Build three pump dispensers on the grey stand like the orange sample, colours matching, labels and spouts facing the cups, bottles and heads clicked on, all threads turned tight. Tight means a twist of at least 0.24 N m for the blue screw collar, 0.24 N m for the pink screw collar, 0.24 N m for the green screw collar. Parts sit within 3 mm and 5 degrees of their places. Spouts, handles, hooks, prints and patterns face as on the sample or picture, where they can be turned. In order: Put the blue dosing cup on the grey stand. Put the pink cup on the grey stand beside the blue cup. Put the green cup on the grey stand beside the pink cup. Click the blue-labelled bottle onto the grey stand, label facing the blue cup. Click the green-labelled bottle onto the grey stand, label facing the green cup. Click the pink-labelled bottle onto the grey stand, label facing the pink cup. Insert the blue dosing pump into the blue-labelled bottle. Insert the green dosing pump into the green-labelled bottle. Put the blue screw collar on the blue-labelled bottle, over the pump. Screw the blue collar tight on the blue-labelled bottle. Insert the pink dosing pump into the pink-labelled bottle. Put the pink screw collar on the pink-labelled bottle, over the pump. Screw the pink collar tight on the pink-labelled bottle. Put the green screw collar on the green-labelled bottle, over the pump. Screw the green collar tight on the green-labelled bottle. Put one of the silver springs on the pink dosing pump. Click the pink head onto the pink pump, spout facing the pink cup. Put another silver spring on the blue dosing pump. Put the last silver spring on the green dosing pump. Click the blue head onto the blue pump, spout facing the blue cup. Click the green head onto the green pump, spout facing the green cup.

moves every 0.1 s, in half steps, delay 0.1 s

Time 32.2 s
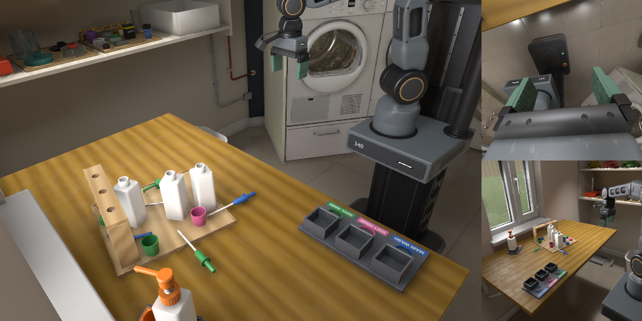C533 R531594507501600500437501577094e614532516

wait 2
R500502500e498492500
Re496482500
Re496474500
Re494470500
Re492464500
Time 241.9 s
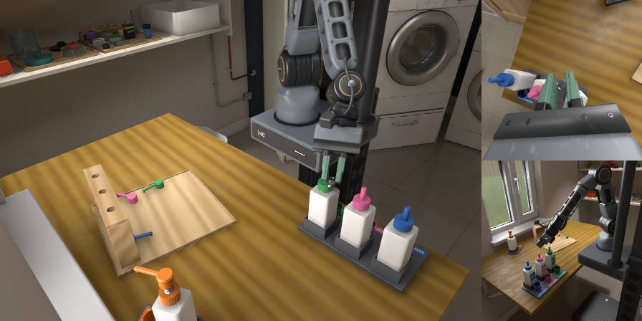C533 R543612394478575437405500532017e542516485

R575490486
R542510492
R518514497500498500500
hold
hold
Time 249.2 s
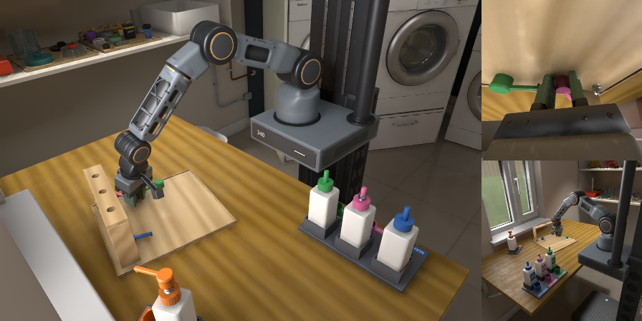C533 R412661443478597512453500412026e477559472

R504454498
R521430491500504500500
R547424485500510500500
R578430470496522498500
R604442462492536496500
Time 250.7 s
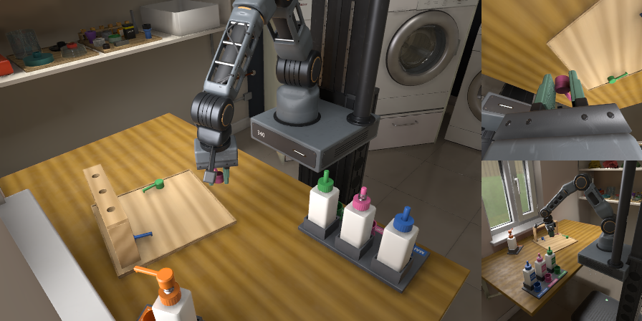C533 R482627419498599514400499493026e514527470

R629466453502560494500
R627466453502560492500
R627466453504558492500
R627466455506558494500
R629466455508558494500
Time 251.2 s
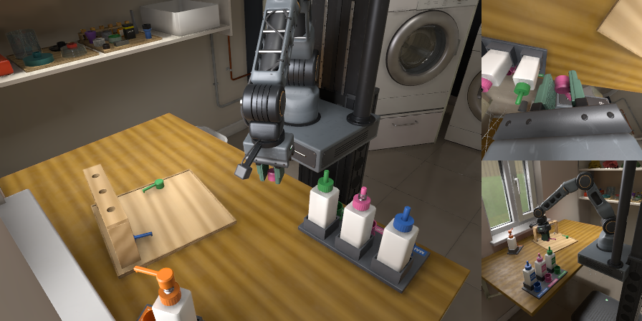C533 R514618407510598515410503543026e526525469

R629466453508558494500
R627468453508554494500
R623468455508546496500
R608478460506532496500
R590490467504518498500
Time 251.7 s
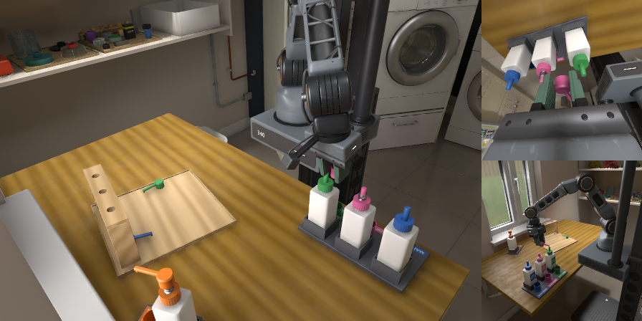C533 R546609396520597516438500579026e536526466

R557512477500510498500
R529528490500504498500
R508524496
hold
hold
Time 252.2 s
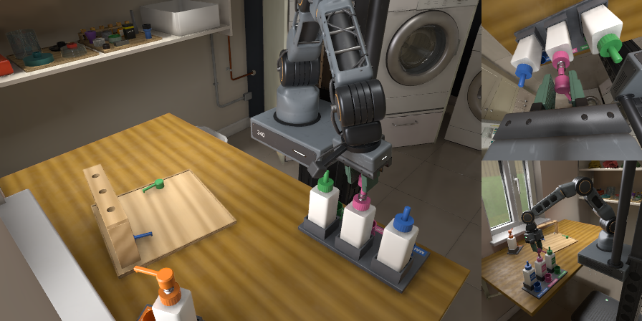C533 R556613392522596516443499582026e541530461

hold
R498510500
R500520500
R500524500500498502500
R500522500
R500522502
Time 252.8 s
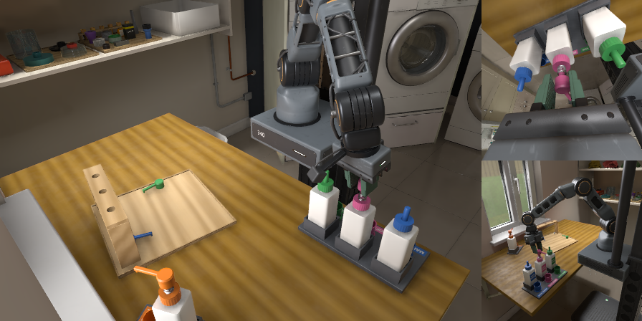C533 R556616392521596516442499582026e541531460

R500528502
R500534502500500500500
R500536502
R500532502
hold
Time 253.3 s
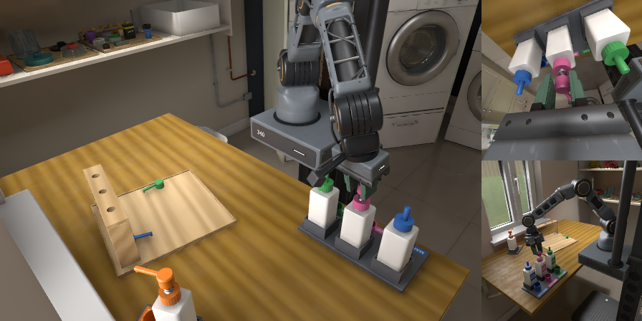C533 R557618392522596515442501582026e541531459

hold
R500522502
R500512502500500502512
R500510502
hold
hold
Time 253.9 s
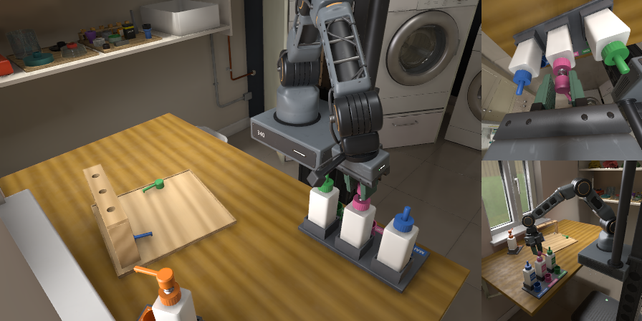C533 R557618392522596515442500582026e541531459

hold
R500502500500500502500
hold
hold
hold
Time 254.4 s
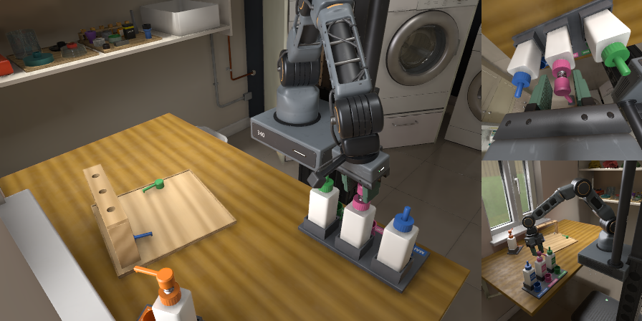C533 R556619392521597515442500582038e541531459

R500482500
R496462498498502500500
R484454495494506500500
R466462496492514500500
R442486501492532502500
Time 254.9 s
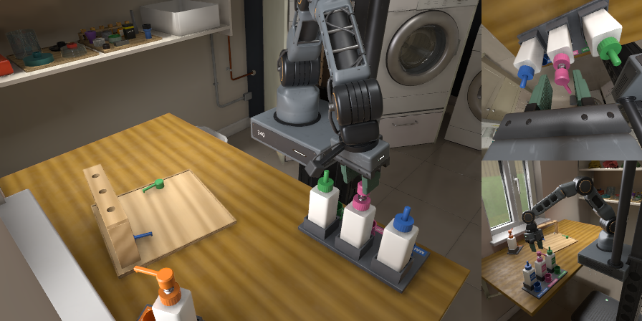C533 R554612392522597512445502583038e541529462

R424508506492552502500
R418524504488568501500
R422530498484578501500
R422534496484582499500
R418534496484584499500
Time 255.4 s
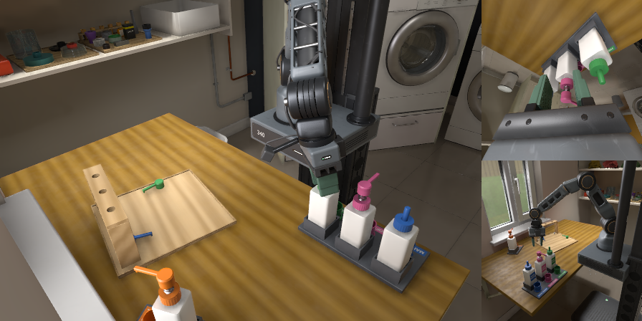C533 R536616392521597490496511599038e534524468

R410534497482584497500
R406534501482584497500
R399536507482582497500
R395538510482582497500
R391540516480582497500
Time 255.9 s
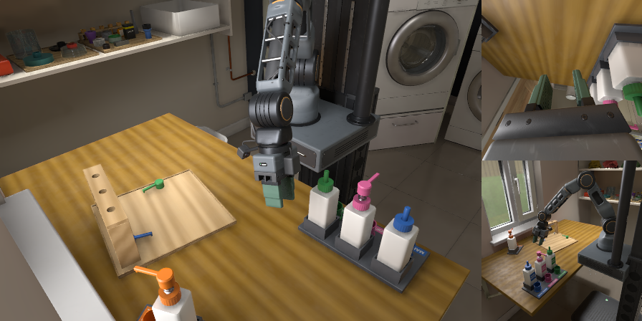C533 R511625392506593464565523573038e527524471

R387540522480582497500
R382540528480580497500
R378540533478578497500
R378542539476578499500
R375542543476576501462
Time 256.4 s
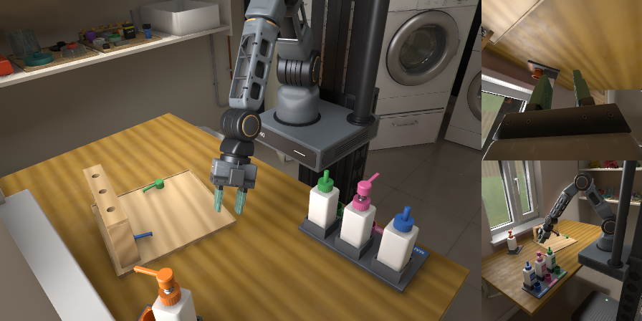C533 R481635398479586453596528506038e518527469

R377542549474572501500
R377540551472570502500
R379536556470568504500
R379534558470566508500
R381530562469562510500
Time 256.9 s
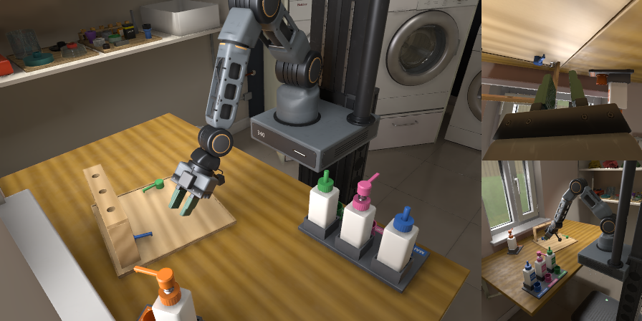C533 R449645411448574457578522442022e504535467

R380528564469560512500
R380524566467556514500
R382522566469552516500
R386520564473544517500
R395518558479536515500
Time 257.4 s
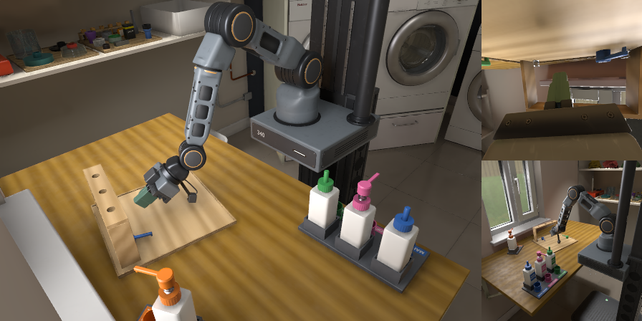C533 R419651427422556472537506407000e489547467

R415512546485526511500
R440508531492516508500
R469504514
hold
R498500498
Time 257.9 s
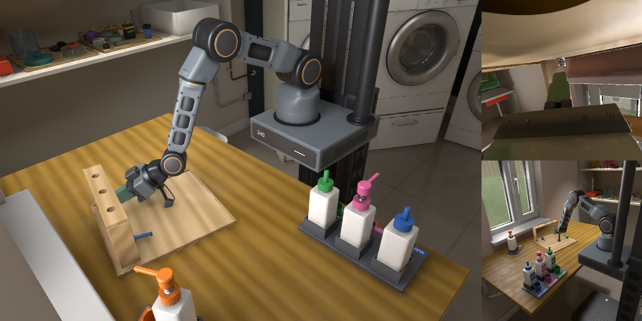C533 R402654436414548481521499402000e480557470

hold
R498500498
R486500495
R474502493
R464504492
